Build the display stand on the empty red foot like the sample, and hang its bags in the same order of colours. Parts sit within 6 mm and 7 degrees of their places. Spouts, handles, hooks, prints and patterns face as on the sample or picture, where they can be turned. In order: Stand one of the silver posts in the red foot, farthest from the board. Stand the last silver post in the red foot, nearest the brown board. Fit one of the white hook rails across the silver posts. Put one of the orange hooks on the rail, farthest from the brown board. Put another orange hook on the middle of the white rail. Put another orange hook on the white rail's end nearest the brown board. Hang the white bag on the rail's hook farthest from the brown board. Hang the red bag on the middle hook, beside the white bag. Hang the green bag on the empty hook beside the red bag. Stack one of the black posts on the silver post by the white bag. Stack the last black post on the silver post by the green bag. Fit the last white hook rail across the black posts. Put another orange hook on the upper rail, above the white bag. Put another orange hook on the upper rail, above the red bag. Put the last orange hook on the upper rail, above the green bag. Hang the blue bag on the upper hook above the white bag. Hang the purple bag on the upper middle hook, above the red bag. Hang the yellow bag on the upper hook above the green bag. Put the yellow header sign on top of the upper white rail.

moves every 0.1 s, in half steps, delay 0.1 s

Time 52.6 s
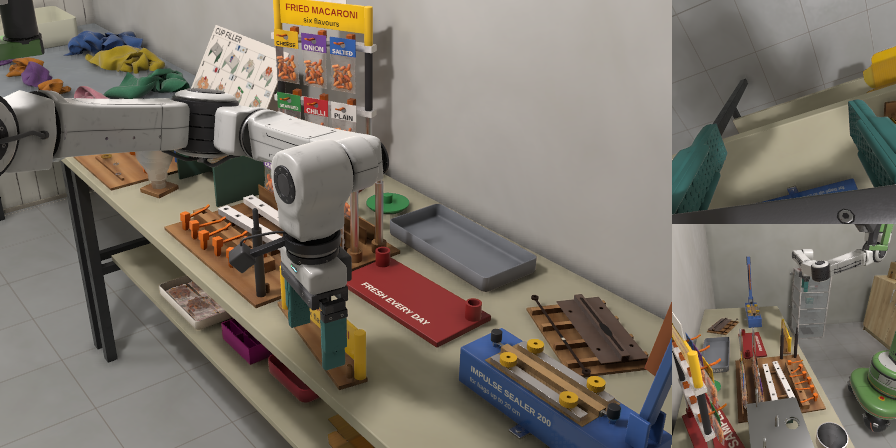C528 R494659471500600500456500590094e453609542

hold
R500494500
R500482500e500482500
R500466500e500466500
R499454499e500456500
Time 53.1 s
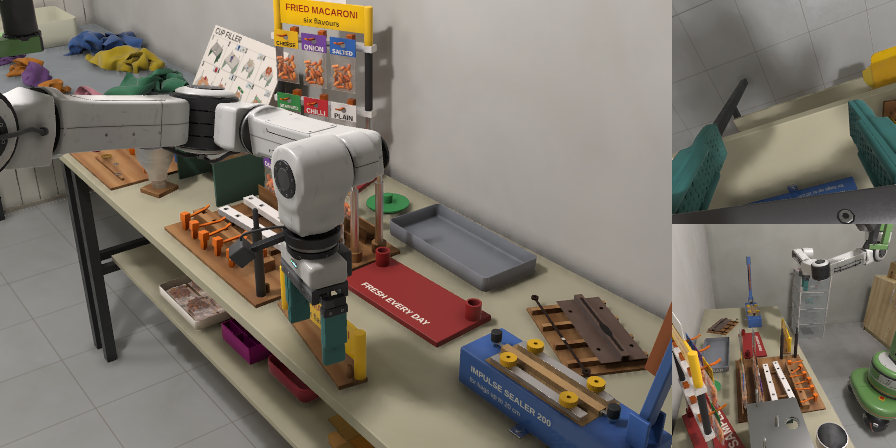C528 R494656471500600500456500590094e453608542

R499446499e503452500
R500452500e500456500
R500458500e500460500
R500460500e500460500
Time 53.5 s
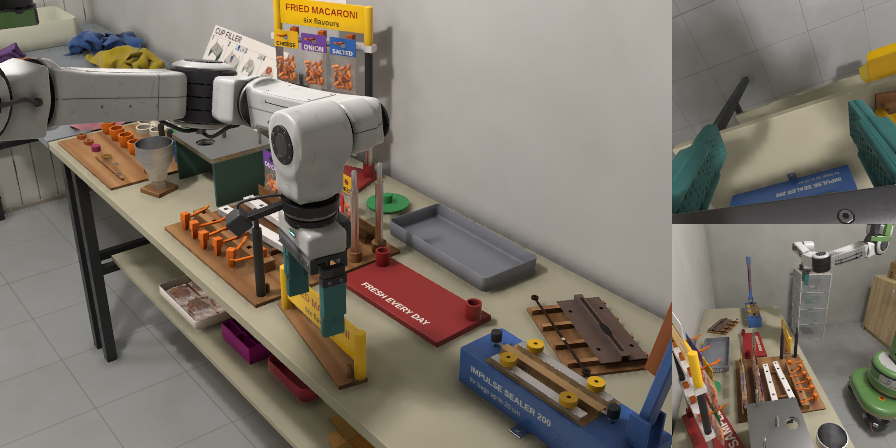C528 R494646471500600500456500590094e453598542

R500460500e500460500
R500460500e500460500
R500466500e499464499
R500476500e497470500
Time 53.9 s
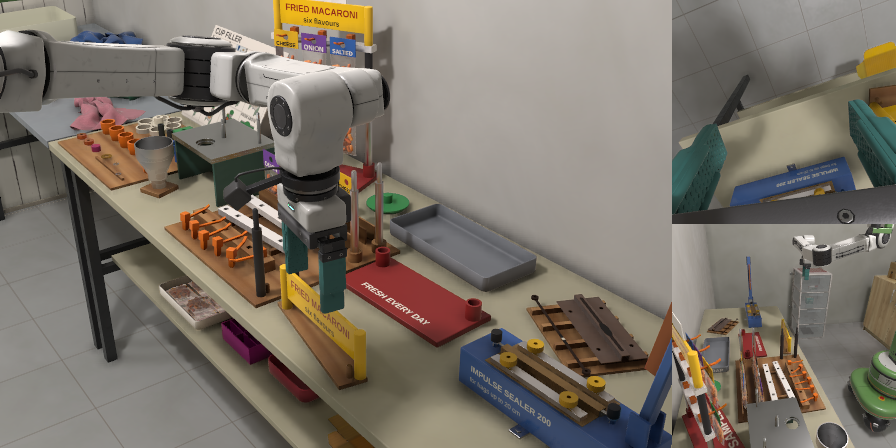C528 R494637471500600500456500590094e453589542

hold
hold
hold
hold
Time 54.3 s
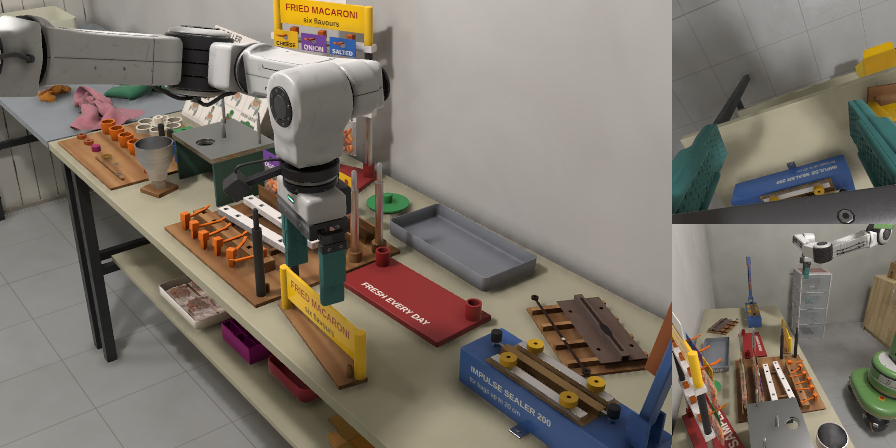C528 R494636471500600500456500590094e453586542

hold
R499500499500502500500
R491504494500510500500
R477512483501528499500
R460522472501550499500
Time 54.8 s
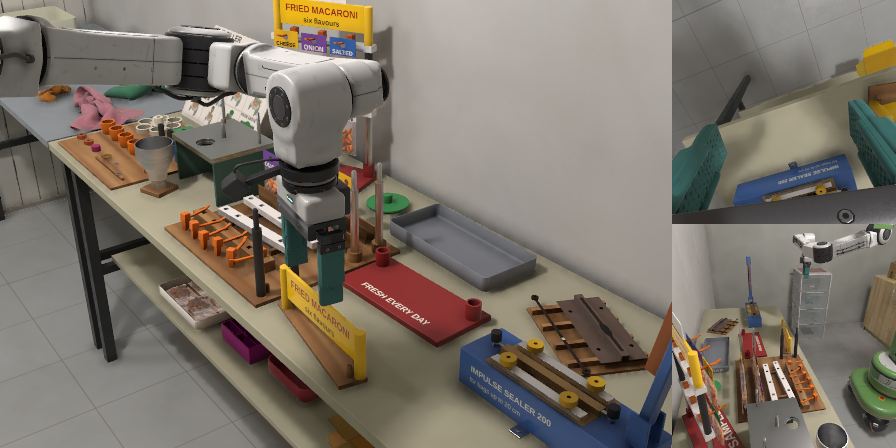C528 R494636471500600500459500591094e453586542

R446528464503568500500
R434532461501578501500e508504491
R427532460500582500500e507502493
R426528464499580501500
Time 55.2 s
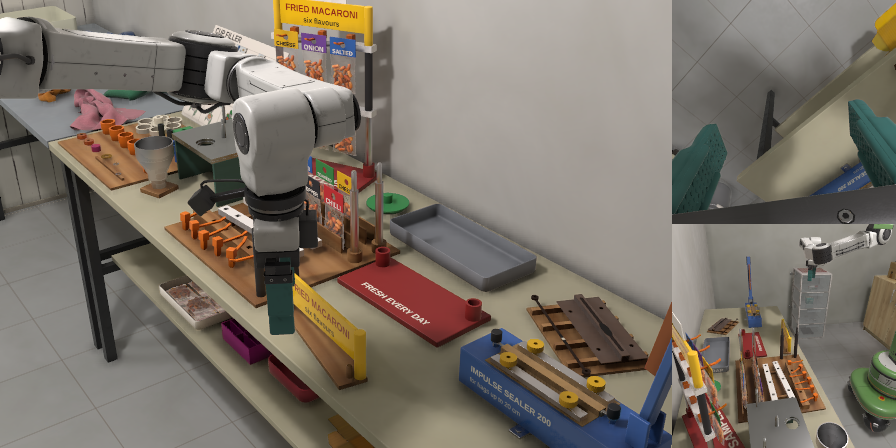C528 R483642464501600501504499600094e454588541

R433522471499570501500
R450514480499552501500
R472506489499528501500
R489502497499510501500
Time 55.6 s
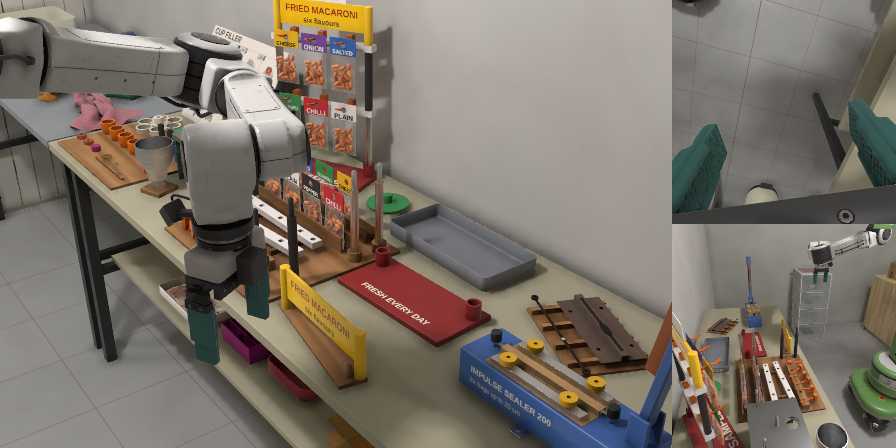C528 R469647458501600500552500585094e455589539

hold
hold
hold
hold
B503503500
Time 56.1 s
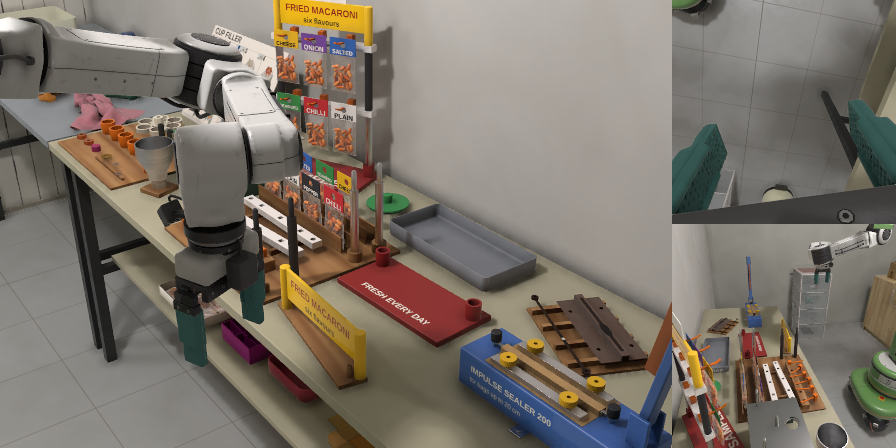C528 R468647457500600499556500583094e455589539

B507509500
R501500501 B511515500
B515520500
B520525500
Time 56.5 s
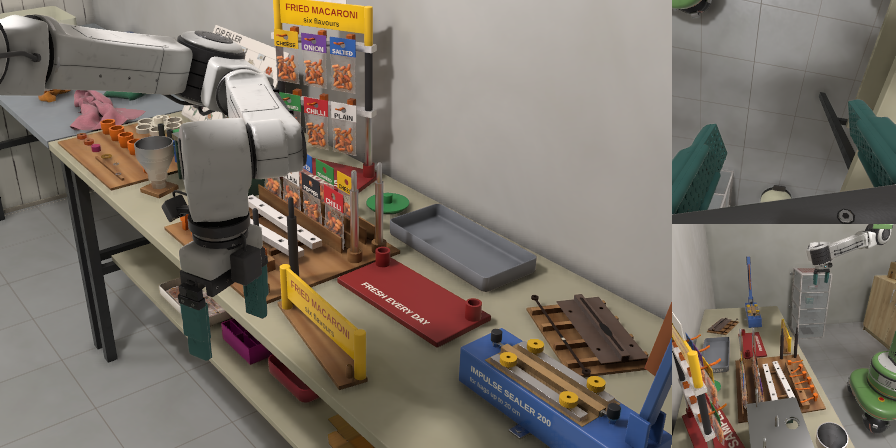C528 R469647462500600500556500583094e456589544

B524530501
B527535501
B529539500
B532542500
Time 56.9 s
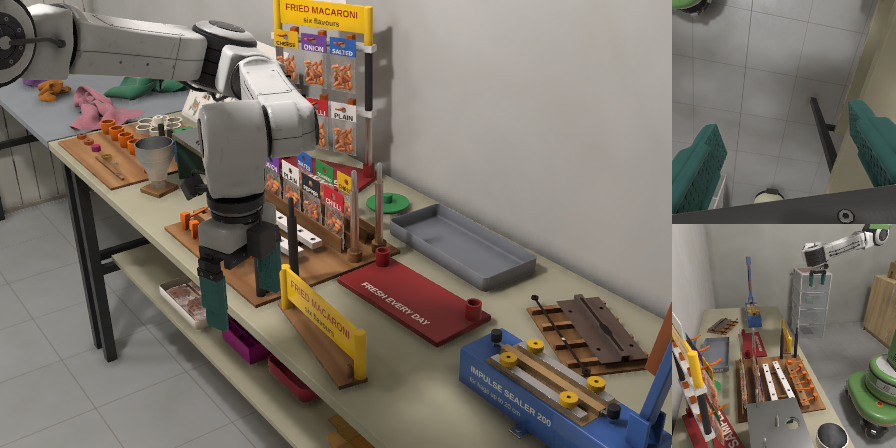C528 R472647478500600500556500583094e459589560

B535545501
B537547501
B537549500
B538550500
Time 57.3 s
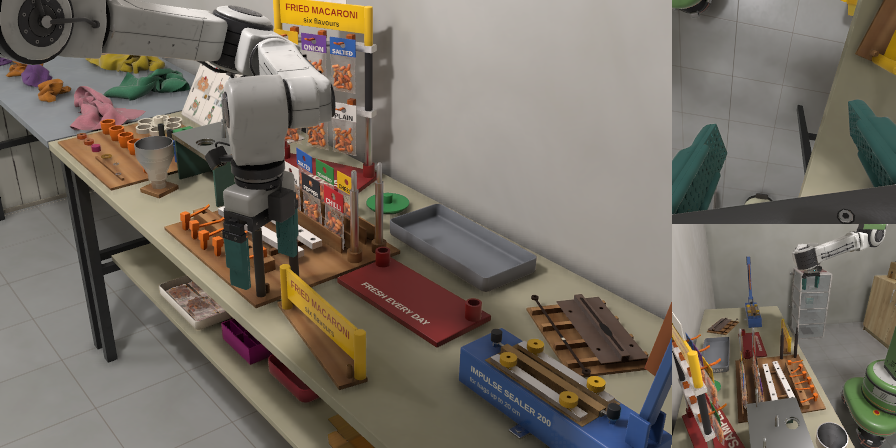C528 R477647503500600499556500583094e464589584

B538549501
B538548501
B537547500
B535546500
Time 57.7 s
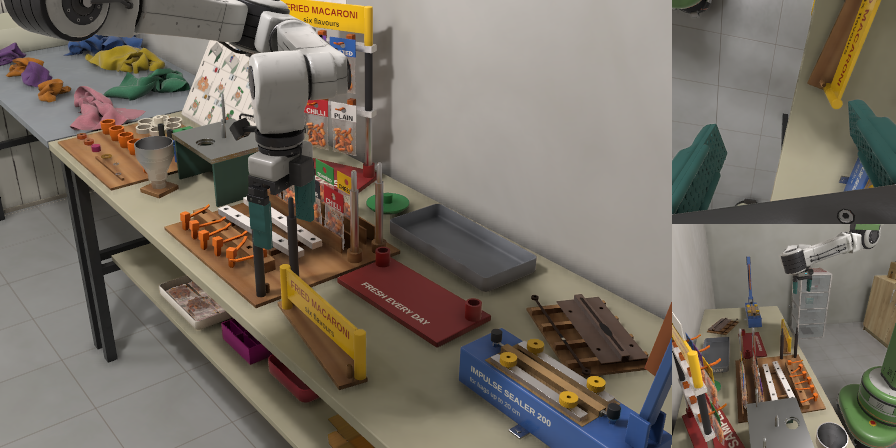C528 R483647530500600499555500583094e469589611

B533543501
B530540501
B527536500
B524531500
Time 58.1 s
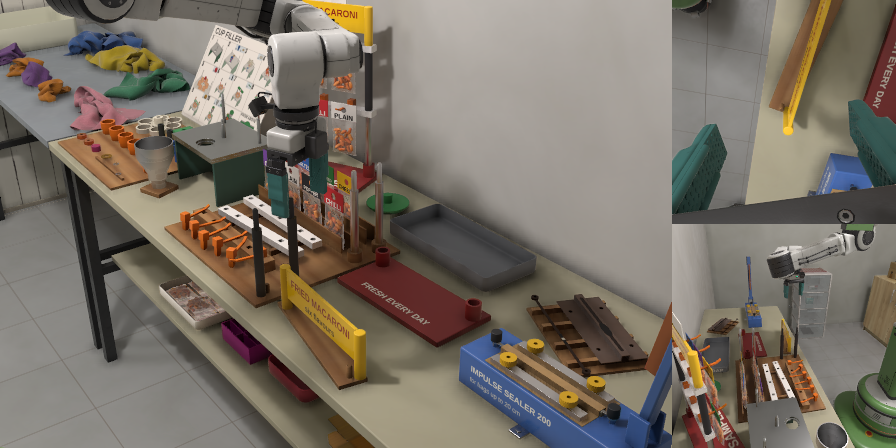C528 R487647554500600499555501583094e474589635

B521526500
B517521500
B512516500
B507510500
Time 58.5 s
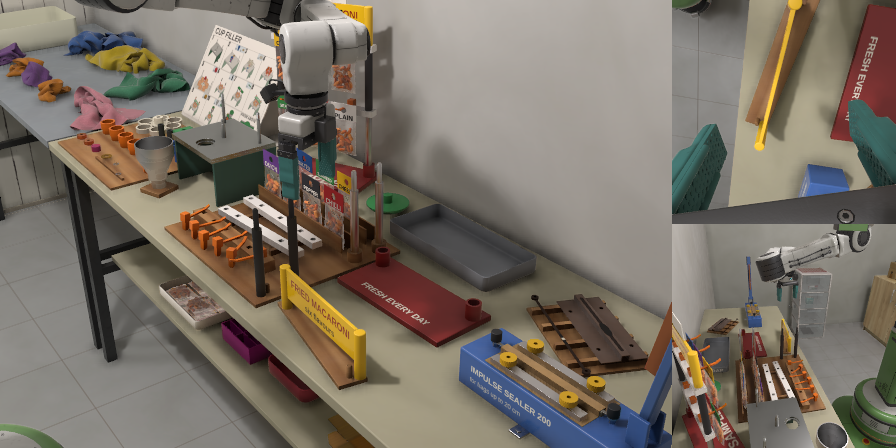C528 R490647568500600499555501583094e477589650

hold
hold
hold
hold
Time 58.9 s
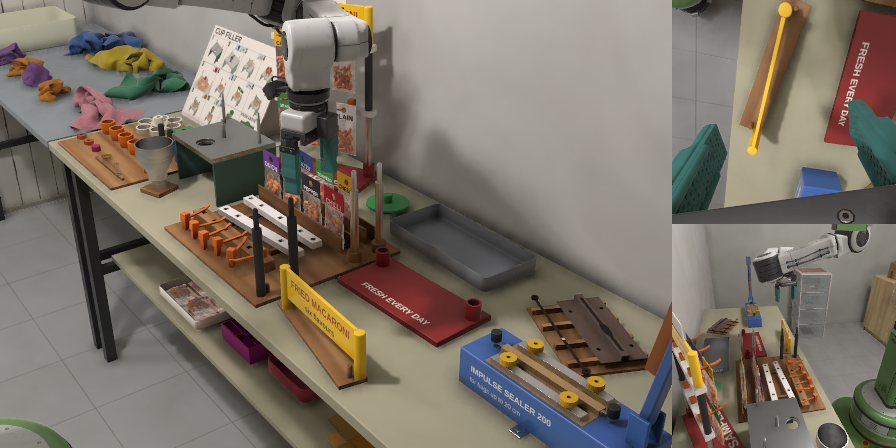C528 R491647571500600499555500583094e477589653

E499500
E483503
E455508
E425513
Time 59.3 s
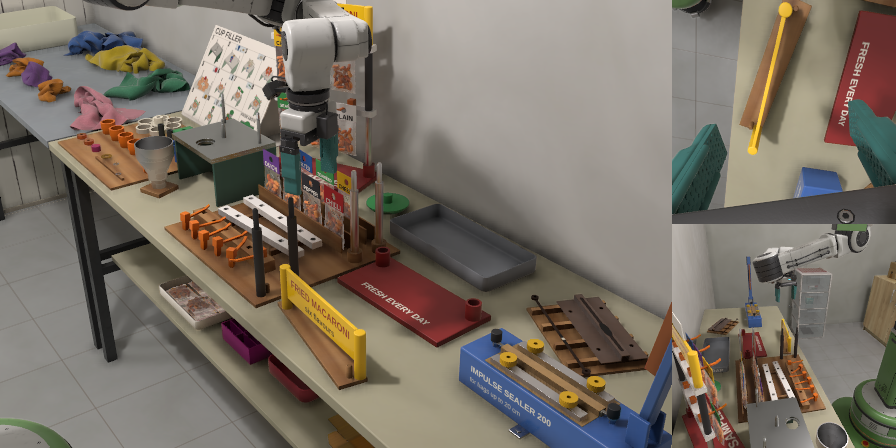C528 R491647571500600499555500583094e477589653

E407516
E410516
E434512
hold
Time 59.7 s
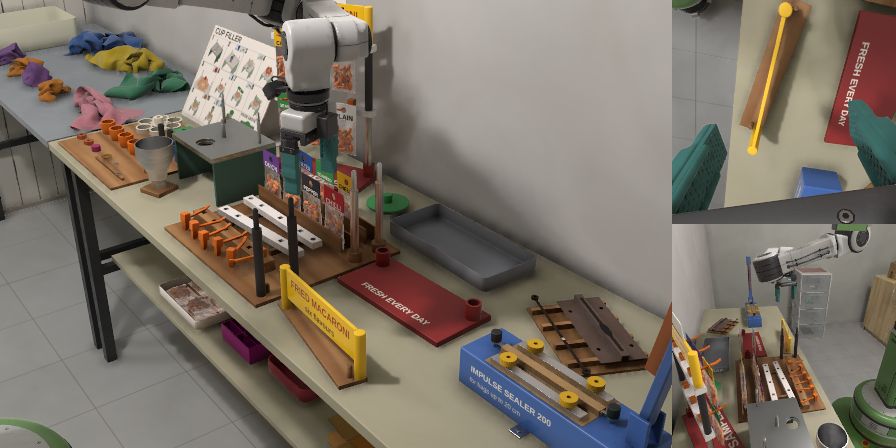C528 R491647571500600499555500583094e477589653

hold
hold
hold
hold
hold
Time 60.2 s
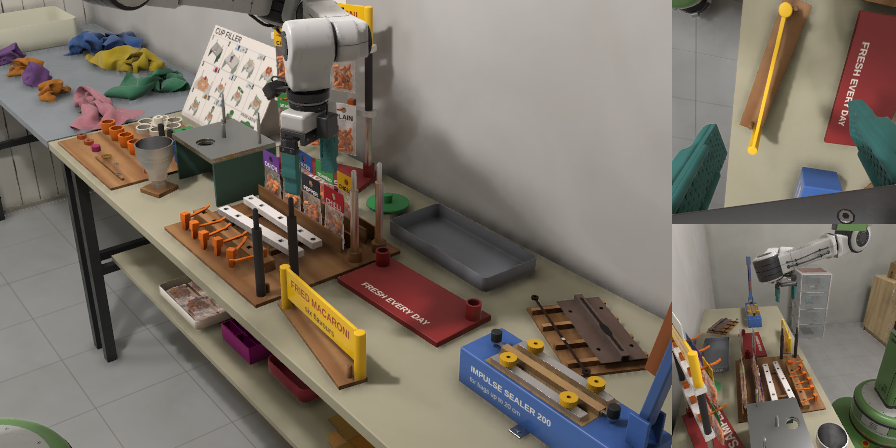C528 R491647571500600499555500583094e477589653

R499498502500500500460
R502488509500502500460
R506476521500506500460
R513470541500510500460
R520472560500512500460
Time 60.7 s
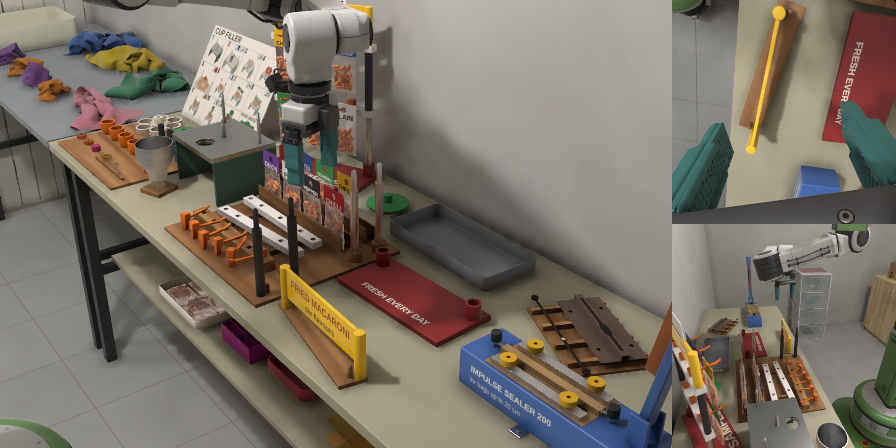C528 R492644574500600499558500582079e476587655

R526482581500514500460
R531494594500514500500
R531502601500514500500
R531510599500514500500e433476543
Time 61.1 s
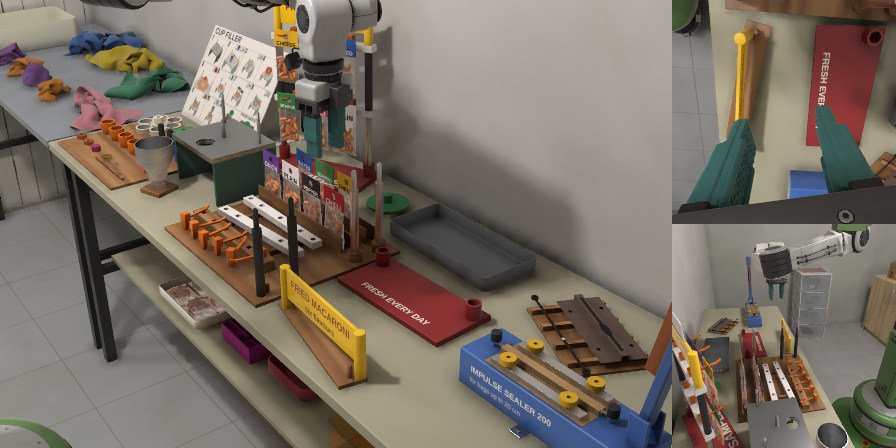C528 R498641592500600499566501575043e464581666

R530524596502512501500e440486534
R529538592502512499500e445504525
R527554585501512498500e454516516
R525564578500512500500e464520510
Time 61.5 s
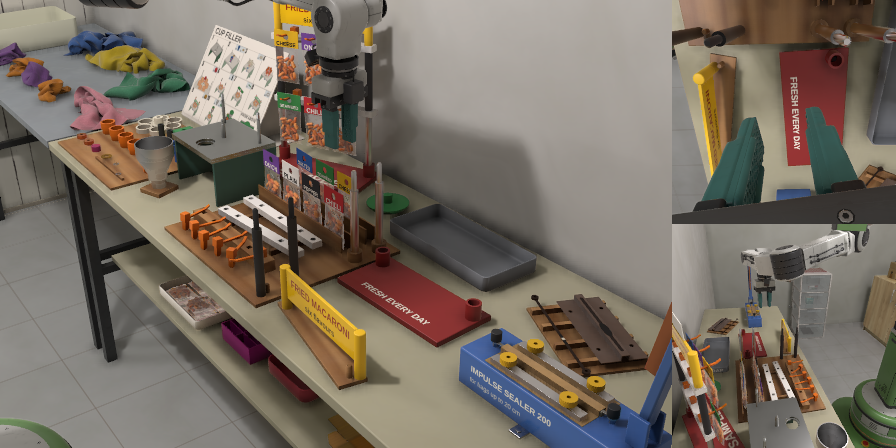C528 R504647612500600500573500569034e451579674

R523568571500512500500e474520505
R521564564501512498500e479522502
R514548546502510499500
R509528528502506501500
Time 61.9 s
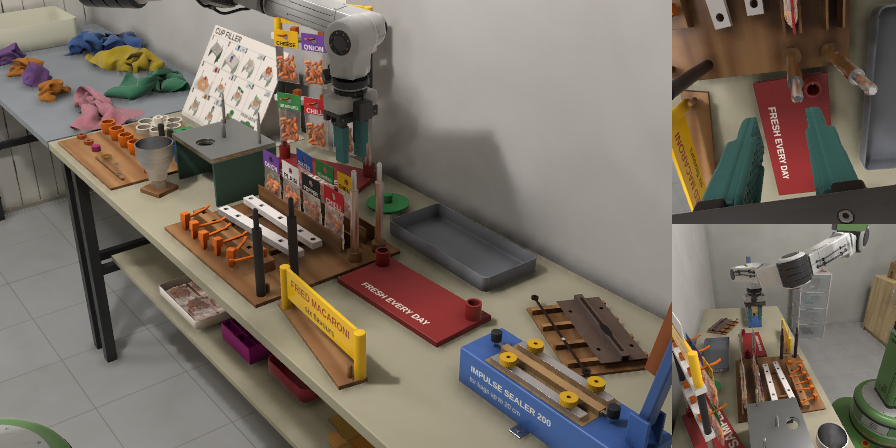C528 R509661627500600500578500562034e444584675

R505512512500504500500
R503504505
hold
R500500500
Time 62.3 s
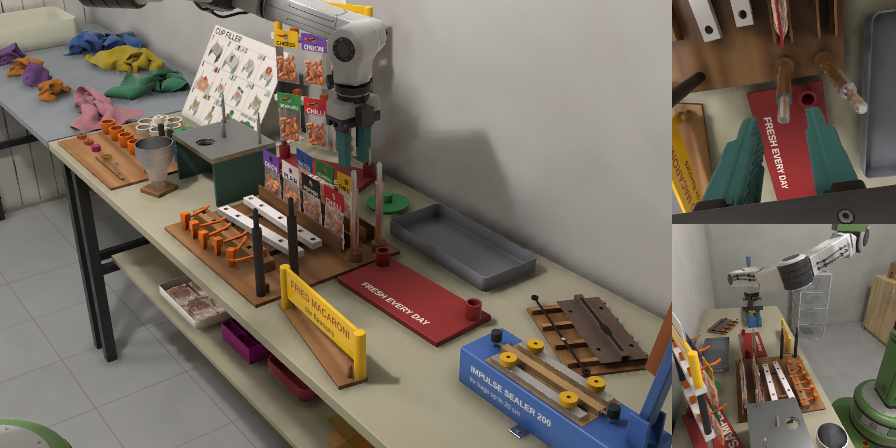C528 R510664630500600500580500560034e444585675

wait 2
R499506498
R499518498
R501536498
R501550498
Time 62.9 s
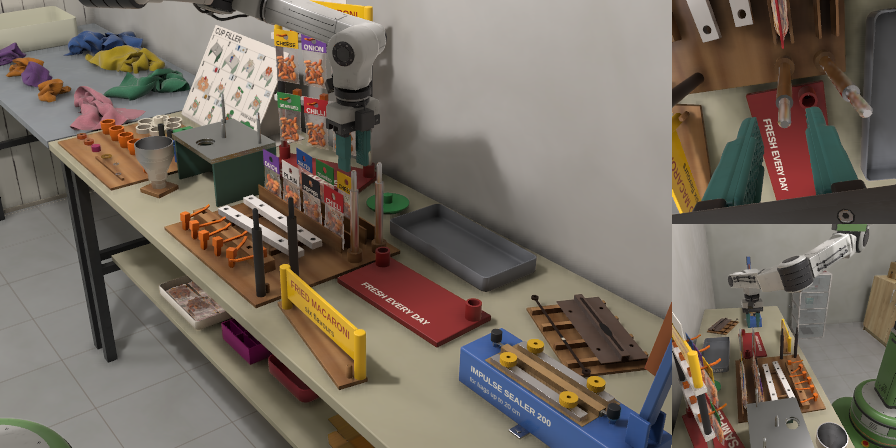C528 R510667630500600500580500560034e443587675

R500562500
R500566500
R498566499
R498558499e503526488
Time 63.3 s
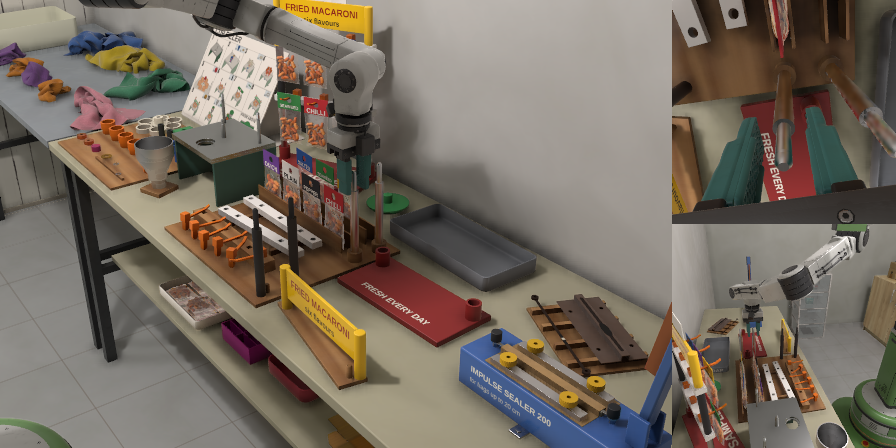C528 R510680630500600500580501560034e444594672

R499542502
R500524500
R501510498
hold
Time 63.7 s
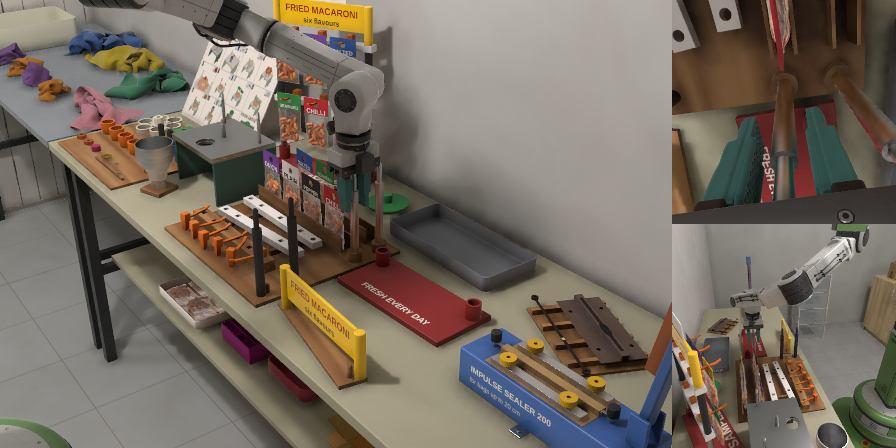C528 R510688630500600500580500560034e444599670

hold
R499498502500500500466
hold
hold
hold
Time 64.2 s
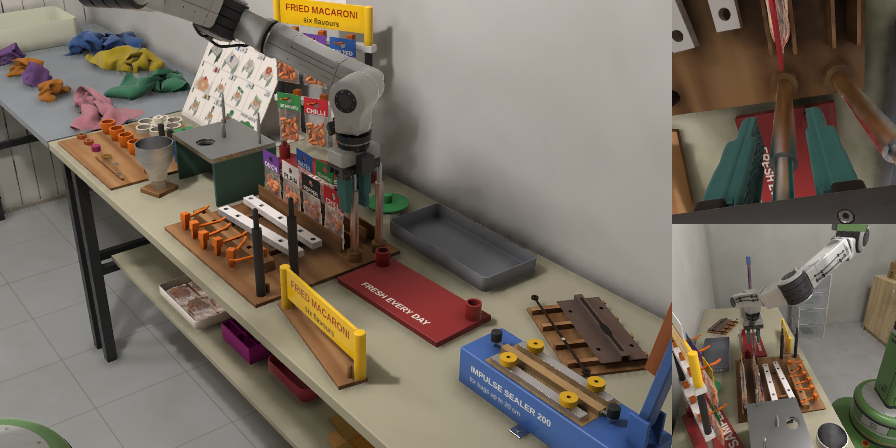C528 R510688630500600500580500560034e444599670

hold
hold
hold
hold
R501486498
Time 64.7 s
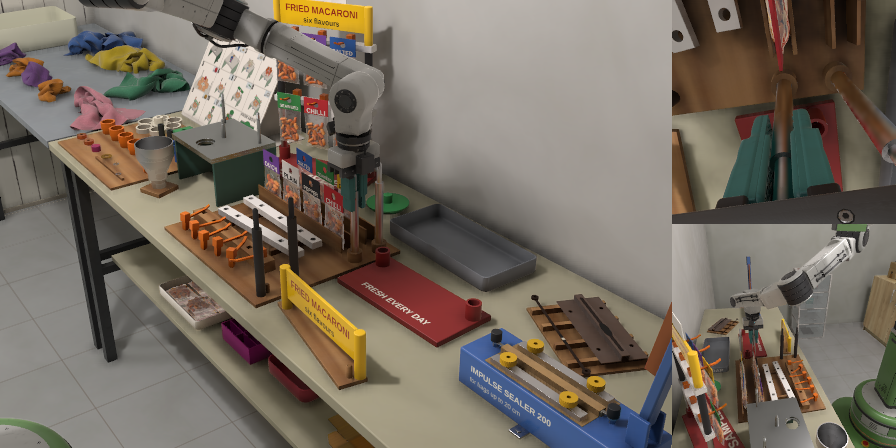C528 R510688630500600500580500560016e444599670

R501470498
R501446498
R504430495
R515438484
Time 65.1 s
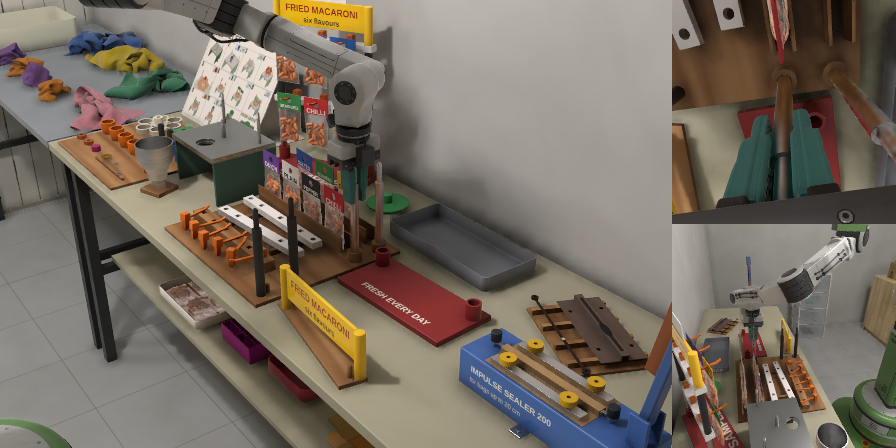C528 R510682629500600500580500560016e444596671

R529460467
R547482447e564494475
R563494433e580502461
R573500421e589508447
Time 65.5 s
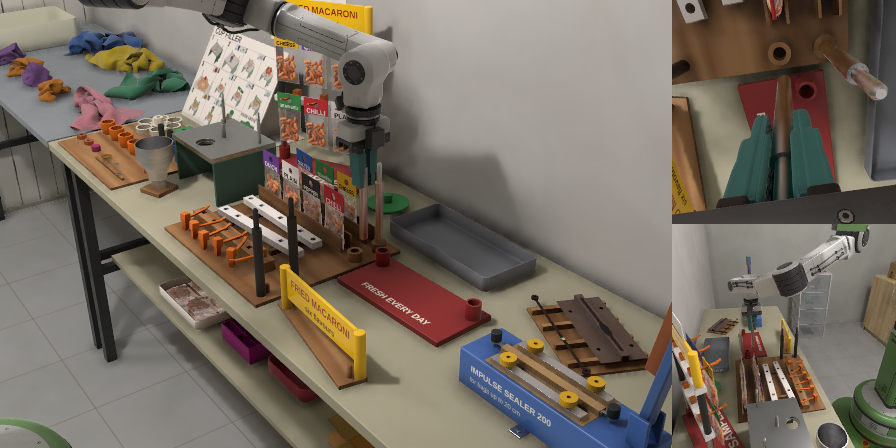C528 R516673623500600500580500560016e452592670

R575500416501500498500e589510439
R577498414e586508434
R577498414e584508427
R577498414e579504421
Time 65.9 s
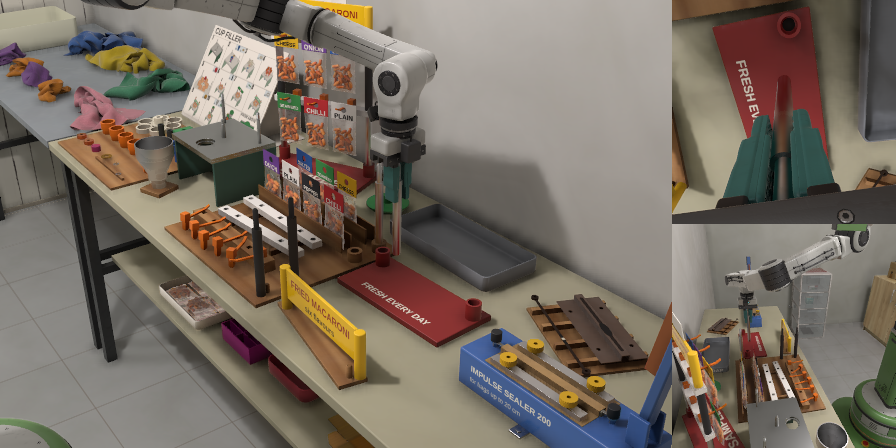C528 R532673606500600500580500560016e471594657

R577498416e575502416
R579498417e570500410
R577500416e564498404
R568502424e554498408
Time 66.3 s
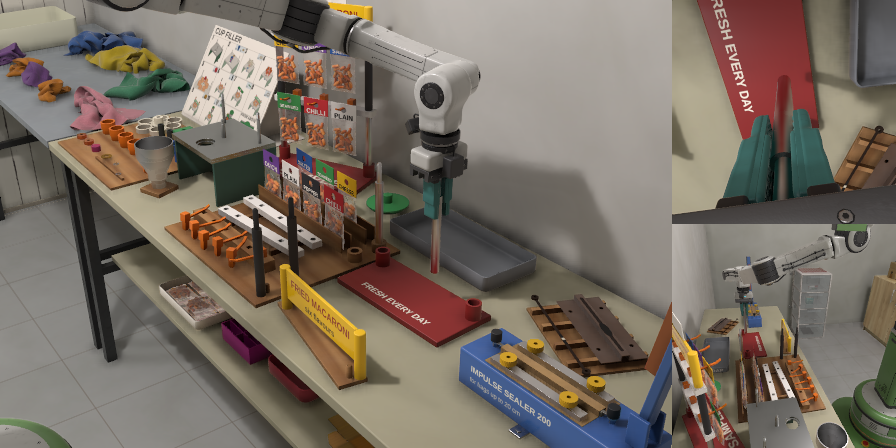C528 R548673587500600500580500560016e487594639

R558504438e541498418
R542510458e526502439
R524514476
R512512489
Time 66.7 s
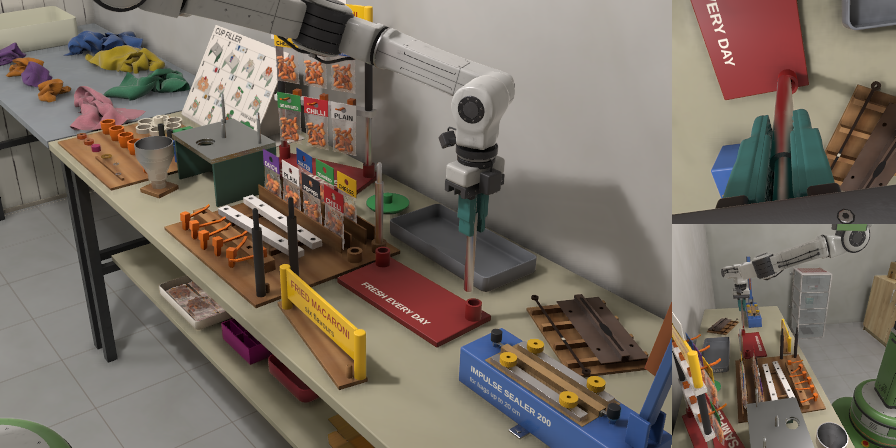C528 R561674574500600500580500560016e496594621

R506506495
hold
hold
hold
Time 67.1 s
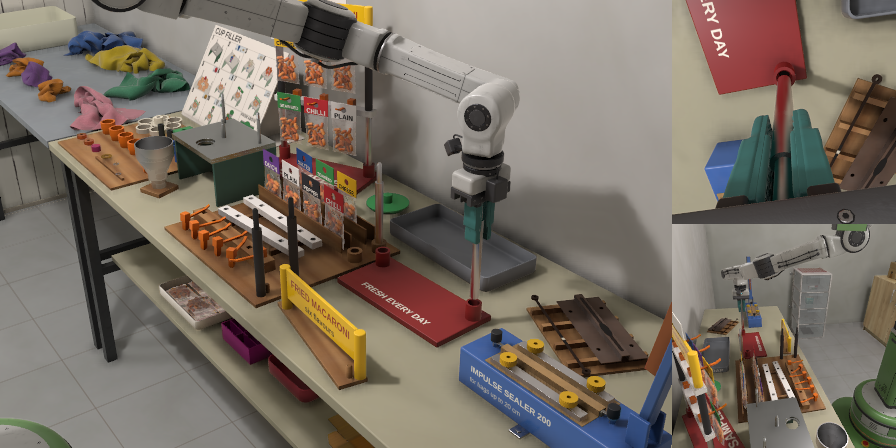C528 R562676572500600500580500560016e497595618

R500504500
R499510502
R500516500
R500520500
R500522500
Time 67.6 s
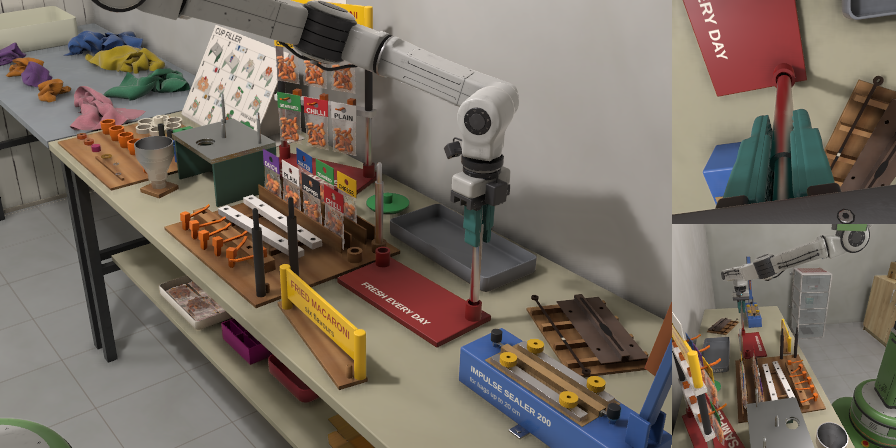C528 R563679572500600500580500560016e497596617

R499522502
R500528500
R500542500
R498548499
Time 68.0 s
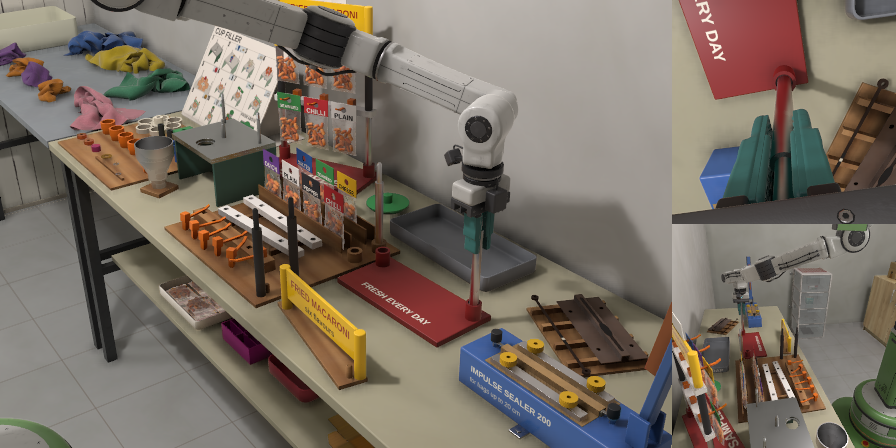C528 R563682572500600500580500560016e497598615

R498546499
R498540501
R498536501
R498538501
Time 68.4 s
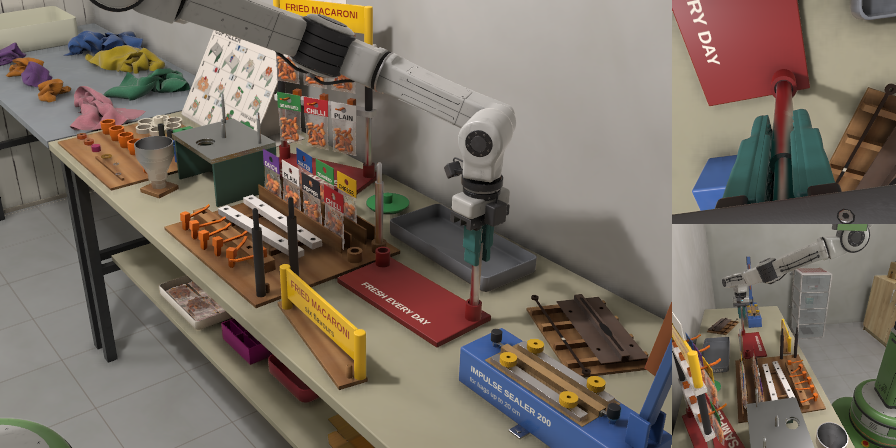C528 R563687572500600500580500560016e496601612

hold
hold
R495524503
R495516503
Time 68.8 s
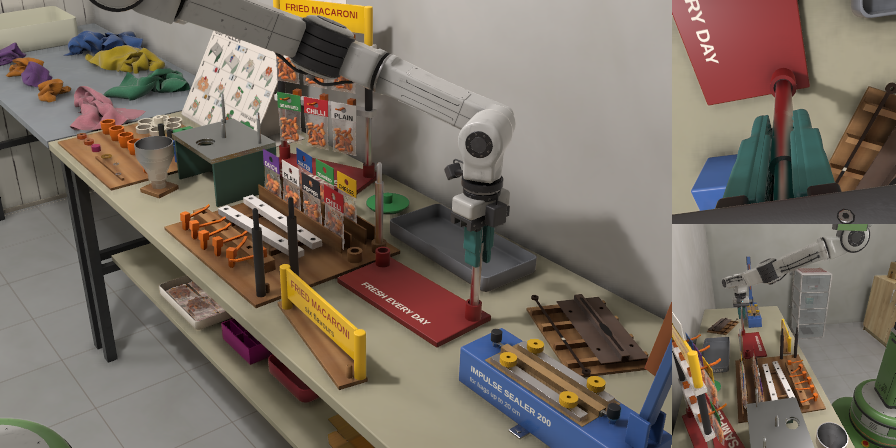C528 R563688572500600499580500560016e496601612

R495506503
R495500503502500501514
R498498501
hold
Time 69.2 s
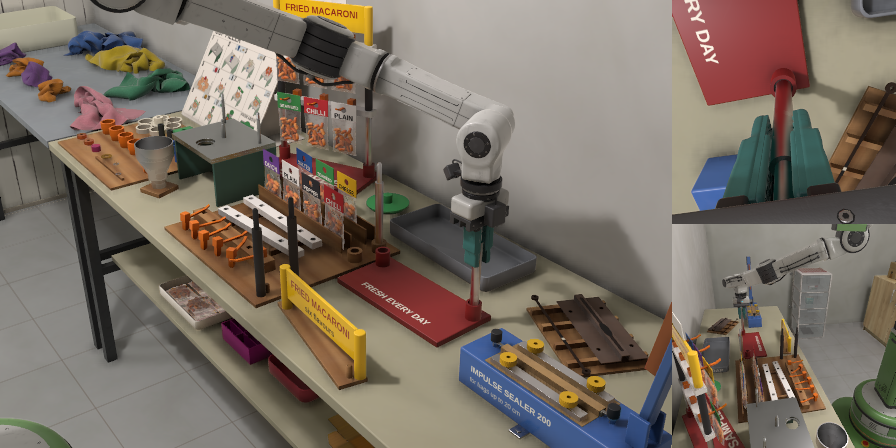C528 R563688572501600499580500560016e496601613

hold
R499498502
hold
R500498500
R500488500e505488506
